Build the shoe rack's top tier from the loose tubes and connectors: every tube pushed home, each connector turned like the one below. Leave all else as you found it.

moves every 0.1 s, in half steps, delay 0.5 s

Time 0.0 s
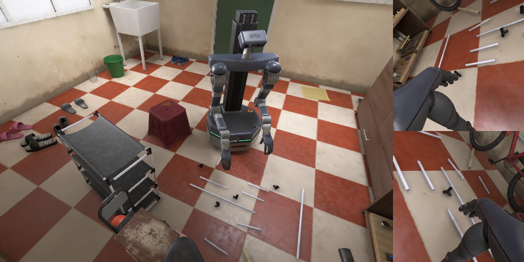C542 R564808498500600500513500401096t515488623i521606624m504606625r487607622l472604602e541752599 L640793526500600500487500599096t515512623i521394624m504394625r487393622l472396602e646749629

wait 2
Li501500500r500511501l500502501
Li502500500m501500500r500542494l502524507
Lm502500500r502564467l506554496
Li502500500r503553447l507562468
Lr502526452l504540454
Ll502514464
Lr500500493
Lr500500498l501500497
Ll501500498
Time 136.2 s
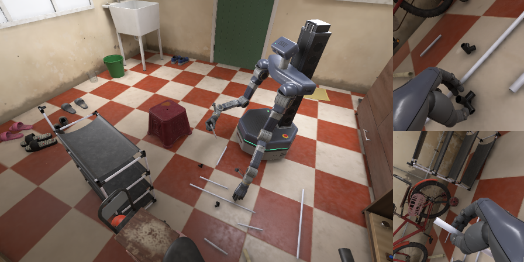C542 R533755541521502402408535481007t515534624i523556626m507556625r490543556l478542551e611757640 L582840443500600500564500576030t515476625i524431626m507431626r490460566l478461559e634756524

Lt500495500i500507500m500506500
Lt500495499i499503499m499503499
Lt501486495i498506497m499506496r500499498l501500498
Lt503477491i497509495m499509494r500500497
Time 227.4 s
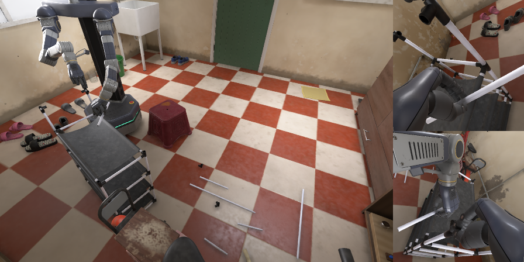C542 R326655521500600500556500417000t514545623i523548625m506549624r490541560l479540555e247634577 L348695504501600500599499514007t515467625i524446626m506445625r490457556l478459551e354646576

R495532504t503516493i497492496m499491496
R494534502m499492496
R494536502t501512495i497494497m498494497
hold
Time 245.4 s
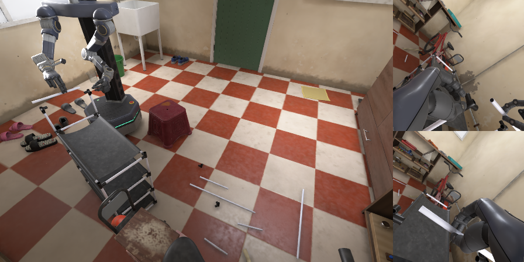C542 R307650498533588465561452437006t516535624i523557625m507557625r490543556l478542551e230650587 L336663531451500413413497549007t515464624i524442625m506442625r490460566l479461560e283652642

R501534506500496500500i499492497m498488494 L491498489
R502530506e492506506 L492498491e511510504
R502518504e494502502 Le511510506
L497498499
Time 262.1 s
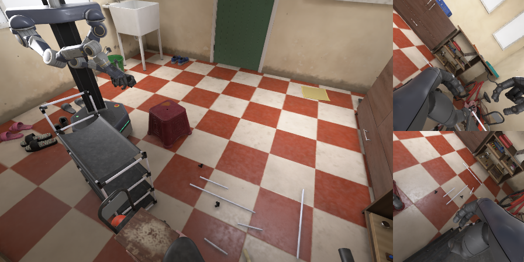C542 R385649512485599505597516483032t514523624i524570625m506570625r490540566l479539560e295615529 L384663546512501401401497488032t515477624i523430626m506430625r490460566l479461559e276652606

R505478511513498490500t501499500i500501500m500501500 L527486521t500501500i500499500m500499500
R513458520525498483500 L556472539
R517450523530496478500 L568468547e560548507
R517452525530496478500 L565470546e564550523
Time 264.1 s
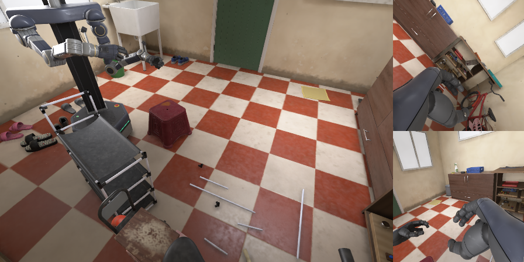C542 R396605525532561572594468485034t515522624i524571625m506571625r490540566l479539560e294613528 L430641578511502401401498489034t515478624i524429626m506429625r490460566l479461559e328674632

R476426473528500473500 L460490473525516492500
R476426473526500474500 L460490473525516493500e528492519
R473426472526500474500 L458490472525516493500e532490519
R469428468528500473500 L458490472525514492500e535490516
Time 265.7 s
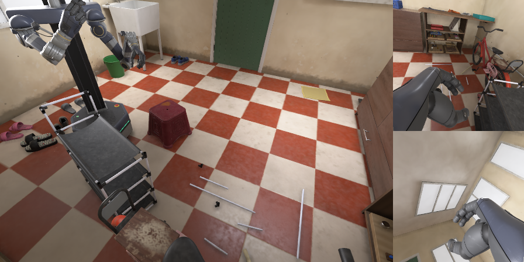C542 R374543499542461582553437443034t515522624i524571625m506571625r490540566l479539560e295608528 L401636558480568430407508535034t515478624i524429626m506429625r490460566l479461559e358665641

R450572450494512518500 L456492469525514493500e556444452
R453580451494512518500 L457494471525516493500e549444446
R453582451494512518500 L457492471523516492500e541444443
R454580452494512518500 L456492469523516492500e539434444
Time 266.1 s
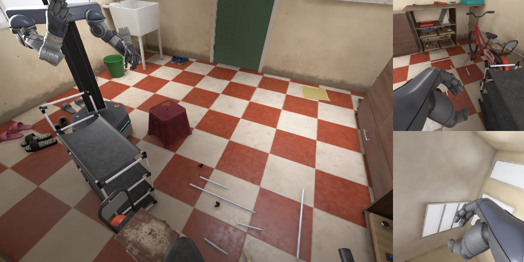C542 R364537487536443573543440432034t515522624i524571625m506571625r490540566l479539560e293610527 L392635552477582447412505547034t515478624i524429626m506429625r490460566l479461559e374655640

R453578451494514516500 L456492469525514493500e539422444
R454582452494514516500 L457494471525514493500e533418445
R451582456494512518500 L454496468523514492500e524414444
R447580462495510519500 L448500466521514493500e515412444
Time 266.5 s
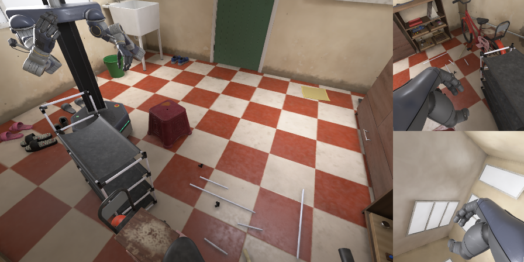C542 R354551475548448571543444429034t515522624i524571625m506571625r490540566l479539560e286621522 L383634546476591467417499556034t515478624i524429626m506429625r490460566l479461559e386642630

R444580470499510518500 L443504463515510496500e507420445
R440582478501508517500 L437510460508506499500e495434441
R438582483503506518500 L434514457504504500500e486460436
R435582486503506518500 L431516456504502498500e476482428
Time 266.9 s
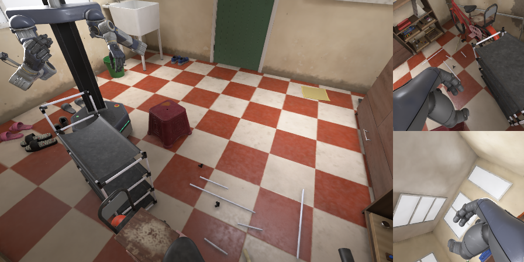C542 R345569464562458567542446427034t515522624i524571625m506571625r490540566l479539560e277628518 L374633539478597487424492565034t515478624i524429626m506429625r490460566l479461559e394626618

R436584488503506518500 L428516455504502498500e467494423
R434580489503506516500 L428516453504502498500e457494420
R436582488503508518500 L428518455504504498500e456494427
R436582488503508518500 L429518456504504498500
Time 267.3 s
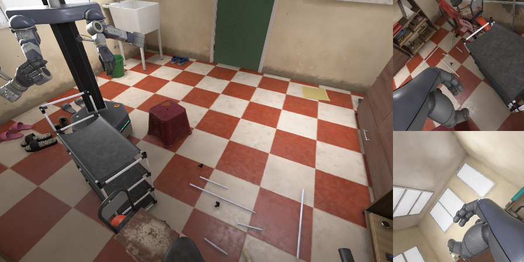C542 R334588455572469562544451425034t515522624i524571625m506571625r490540566l479539560e268636516 L363634532482598503429485569034t515478624i524429626m506429625r490460566l479461559e396609606

R436582493503506518500 L430516454504502500500
R436580497503506518500 L430516454504502500500
R437580505507506517500 L429518456504504498500
R438580513508504514500 L429518456504504498500e438494446
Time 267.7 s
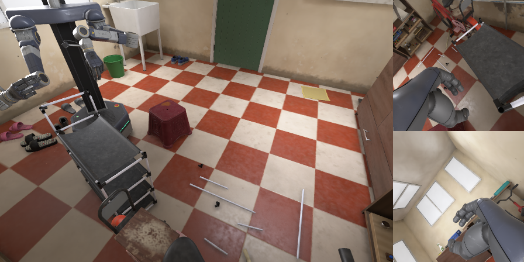C542 R319609451579478557546460421034t515522624i524571625m506571625r490540566l479539560e259645518 L346639520483598507431483570034t515478624i524429626m506429625r490460566l479461559e389606589

R439578524510504513500 L430516454504502498500e432490448
R437578531513504514500 L430516454504502498500e428496453
R438578533513502514500 L429516456504504498500e425498458
R439578535513502514500 L431516456504504498500e421500462
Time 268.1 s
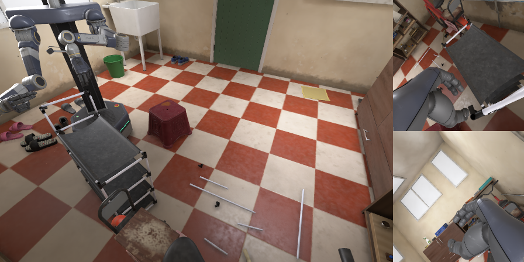C542 R305628448585488552546469417034t515522624i524571625m506571625r490540566l479539560e250651520 L331643510484598512432480571034t515478624i524429626m506429625r490460566l479461559e378605574

R439576535513504514500 L431516456504502498500e416494466
R437576536513504514500 L431518456504502498500
R437576536514502512500 L431516456504504498500
R442572533512502512500 L436514458
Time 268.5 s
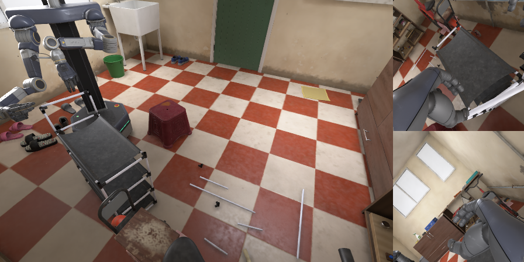C542 R293644451587493548546479414034t515522624i524571625m506571625r490540566l479539560e243658527 L317646500485598515434479572034t515478624i524429626m506429625r490460566l479461559e363604562

R466544521 L461508475502500499500
R491512508502500504500 L489502494500500500500
hold
hold
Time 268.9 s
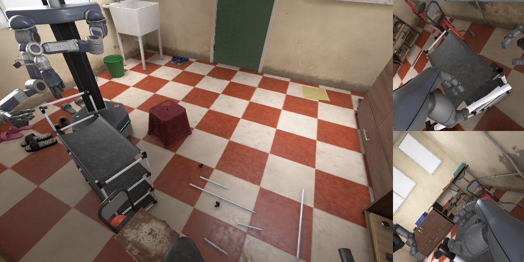C542 R277664459589498545545495411034t515522624i524571625m506571625r490540566l479539560e237664534 L300651489487597520435477572034t515478624i524429626m506429625r490460566l479461559e344603554

R501498502
hold
R520498511 L499512507499500503500
R558498529 L501536513496500506500
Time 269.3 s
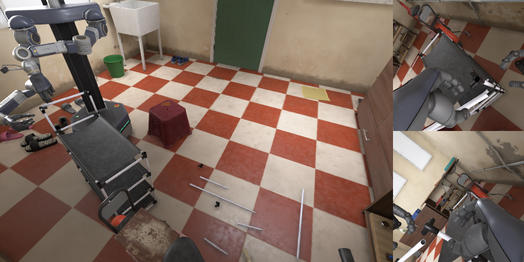C542 R269675463590500544544502410034t515522624i524571625m506571625r490540566l479539560e234666537 L290653483489597523436475573034t515478624i524429626m506429625r490460566l479461559e330603552

R578500541 L502542514
R571500539 L501530513
R552498530498502501500 L497518508
R535498520 L498514505
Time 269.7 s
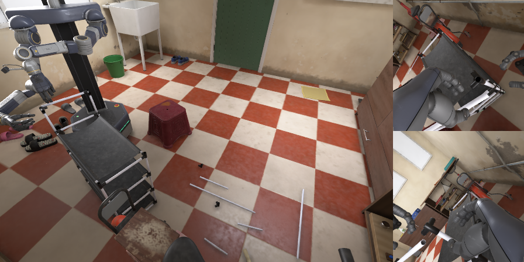C542 R269674463590501544544503410034t515522624i524571625m506571625r490540566l479539560e234666537 L291653483488597522436476573034t515478624i524429626m506429625r490460566l479461559e331603552

R520498511500500500500 L499510503498500501500
hold
L502500504
hold
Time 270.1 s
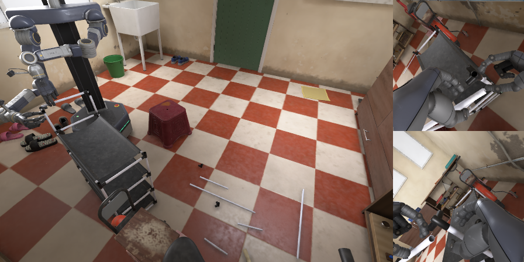C542 R283675470590501544544503410034t515522624i524571625m506571625r490540566l479539560e239670547 L291660485486597520437475573034t515478624i524429626m506429625r490460566l479461559e334608553

hold
hold
hold
R503500503 L502498504
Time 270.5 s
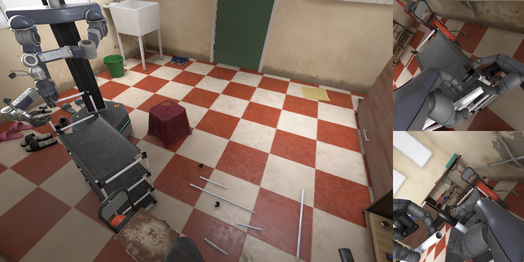C542 R288675473590501543543502410034t515522624i524571625m506571625r490540566l479539560e240671551 L290663485485597520437475574034t515478624i524429626m506429625r490460566l479461559e335609553

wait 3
Lt500494500i500506500m500505500
hold
Li500507500m500505500
Lt500495500i500507500m500505500
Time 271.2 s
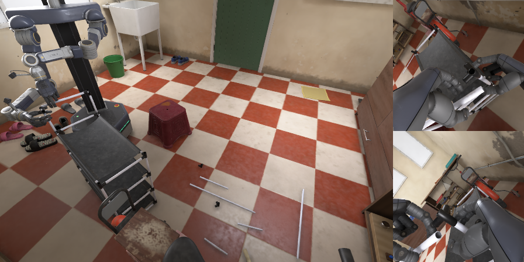C542 R288675473590501543543502410034t515522624i524571625m506571625r490540566l479539560e240671551 L291663485485597520437475573034t515478624i524429626m506429625r490460566l479461559e335609553

Lt500496500i500507500m500505500
Lt500496500i500507500m500505500
Lt500495500i500507499m500505500
Lt500495500i500507499m500505500
Lt500500499i500502500m500505500
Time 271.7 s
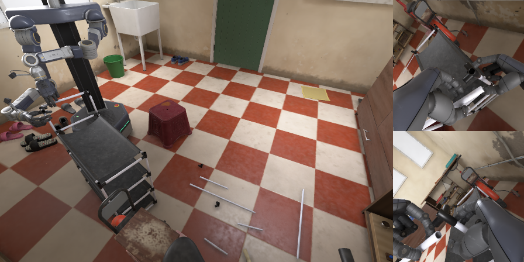C542 R288675473590501543543502410034t515522624i524571625m506571625r490540566l479539560e240671551 L290663485485597520437475573023t515472624i524436626m506434625r490460566l479461559e335609553

Lm500505500
Lt500500499i499501499m500505500
Li500503499m500501500
Lt501486496i499508497m500504497r500499499l500500499
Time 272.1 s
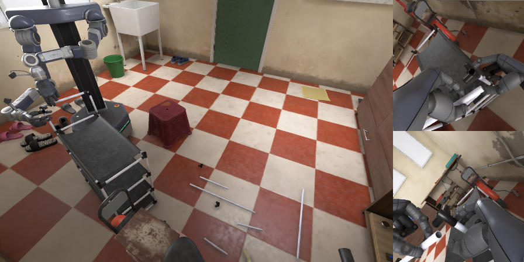C542 R288675473590501543543502410034t515522624i524571625m506571625r490540566l479539560e240671551 L290663485485597520437475573012t515468625i524443626m506440625r490460566l479461559e335609553

Lt502475491i498512495m499508494r500500497l500500497
Lt504467486i496516493m499513492
Lt504469487r500500497
Lr500500497l501499498
Ll501499498
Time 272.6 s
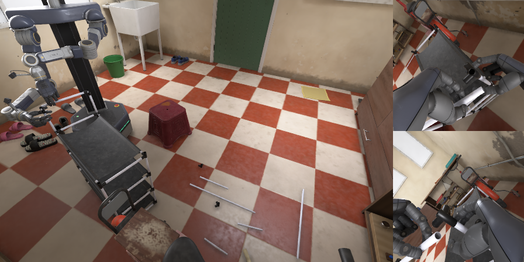C542 R288675473590501543543502410034t515522624i524571625m506571625r490540566l479539560e240671551 L290663485485597520437475573010t515470624i524444626m506445626r490460566l479461559e335609553

Lr500500497l501499498
Lr500499497l500500498
hold
Lm500512494r500499498l500500498
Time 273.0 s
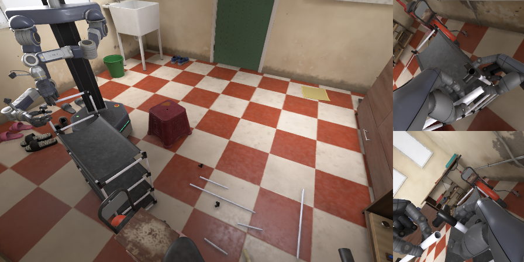C542 R288675473590501543543502410034t515522624i524571625m506571625r490540566l479539560e240671551 L290663485485597520437475573007t515467624i524446625m506445624r490460563l479461557e335609553

hold
hold
Li496517492r500499498l500499499
Rt500504500i500495500m500496500
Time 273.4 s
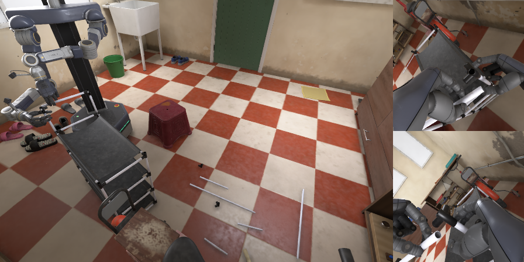C542 R288675473590501543543502410034t515522624i524571625m506571625r490540566l479539560e240671551 L290663485485597520437475573006t515467624i524445625m506445624r490460559l479460554e335609553

hold
Ri500495500m500496500 Lr499498499l500499499
Rt500503500i500495500m500496500
Rt500503500i500495500m500496500
Ri500495500m500496500
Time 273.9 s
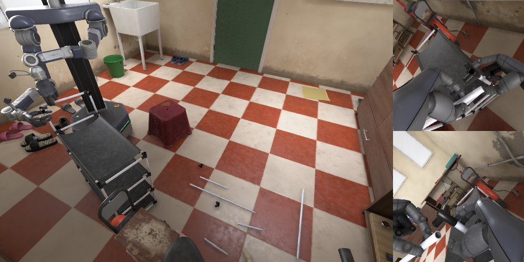C542 R288675473590501543543502410034t515522624i524571625m506571625r490540566l479539560e240671551 L290663485485597520437475573006t515467624i524445625m508445625r490459557l479459552e335609553

Rt500503500i500495500m500496500
Rt500503500i500495500m500496500
Rt500503500i500495500m500496500
Rt499504500i500494500m500496500
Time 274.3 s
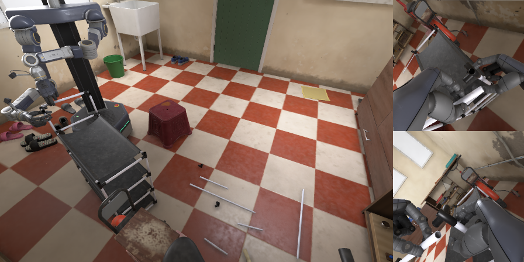C542 R288675473590501543543502410026t515526624i524566625m506567625r490540566l479539560e240671551 L290663485485597520437475573006t515467624i523445625m508445625r490457556l478458551e335609553

Rt499504500i500494500m500496500
Rt500504500i500494499m500496500
Rt500504500m500496500
Rt500504500i500498500m500496500
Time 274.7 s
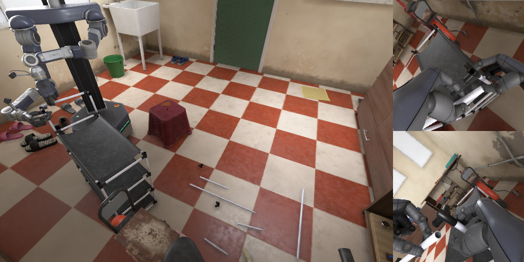C542 R288675473590501543543502410016t516529624i524559626m506561625r490540566l479539560e240671551 L290663485485597520437475573006t515467624i523445625m508445625r490457556l478458551e335609553

Rt500504500m500496500
Rt500504500m500496500
Rt500504500
Rt500504500
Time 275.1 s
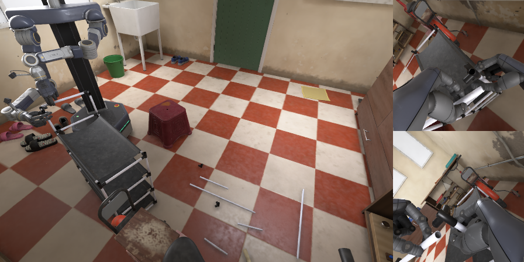C542 R288675473590501543543502410006t515534624i524552626m506557625r490540566l479539560e240671551 L290663485485597520437475573006t515467624i523445625m508445625r490457556l478458551e335609553

Rt500501500i499498500
Rt501511496i498493497m500495497r500501498l500500499
Rt503522490i496486494m499489494r500500497l500500497
Rt504530484i495483492m498486491l501500497
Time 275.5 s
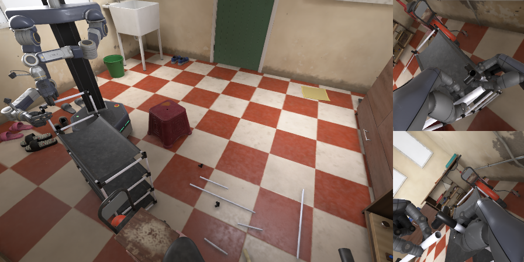C542 R288675473590501543543502410000t515538624i524551626m506552625r490540566l479539560e240671551 L290663485485597520437475573006t515467624i523445625m508445625r490457556l478458551e335609553

Ri495485493r500500497
Rt504530485m498489493r500500497l501501497
Rt503527486i495484492
R498498501r500500497 L503498503500498500500
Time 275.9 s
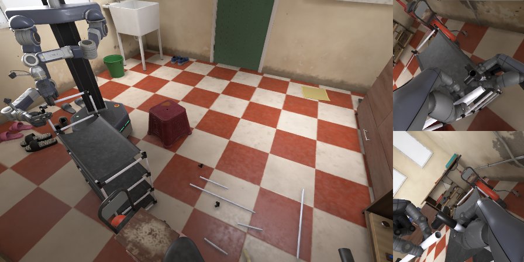C542 R288675473590501543543502410000t515540625i524552626m506551625r490540566l479539560e240671551 L290663485485597520437475573006t515467624i523445625m508445625r490457556l478458551e335609553

R495498498r500500497l500500498 L508498503
R493498494i495485493m498490494l500500498 L511498504500498500500
R493498494r500501497l500500498 L511498504500496500500
R493498494l500501498 L511500504
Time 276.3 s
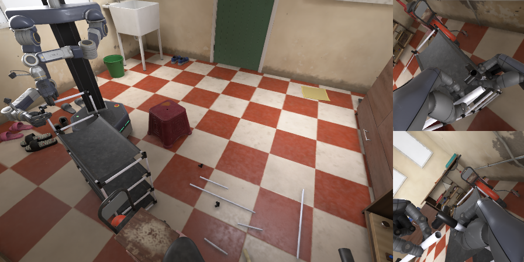C542 R288675473590501544543503410000t516543623i523549625m507546623r490540563l479539557e240671551 L290663485485597520437475573006t515467624i523445625m508445625r490457556l478458551e335609553

R492498492t502526487i496483492 L511500506500498500500
R491498493i496482492m499490494r499501499 L513500505500496500500
R490498491l500501499 L513500505500496500500
R490498491i495483492r500501499 L511502506
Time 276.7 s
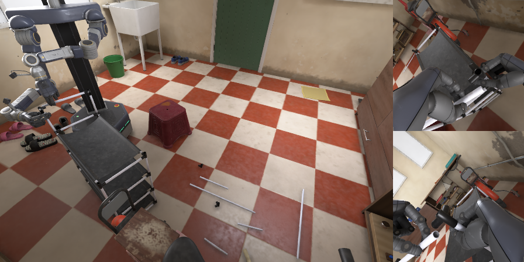C542 R287675472590501544543503410000t516543623i524549625m506546623r490540559l479540553e240671550 L292663486485597520436475573006t515467624i523445625m508445625r490457556l478458551e336609553

Rt502527486r500502499
hold
Ri494485493
hold
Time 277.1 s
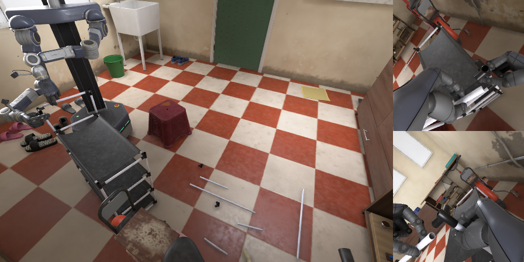C542 R287675471590501544544503410000t516543623i523550626m506546622r490541557l479541552e240670548 L293662486484597519434475571006t516467624i524446625m508445625r490457556l478458551e337610553

L511504504501496497500
L513504501501494497500
L516504497502492499500
L516504497502492499500
L516504497499492498500
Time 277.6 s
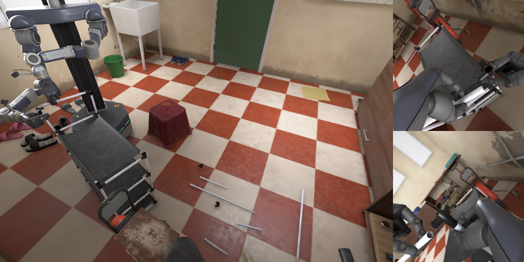C542 R286675470590502544544503410000t516543623i525549625m505544622r490543556l478542551e240670547 L294662486483597518434475571006t516467624i524446625m508445625r490457556l478458551e338610554

L516504497499492498500
Rt501526487i494483492 L515504500
L512504503
Ri494484492
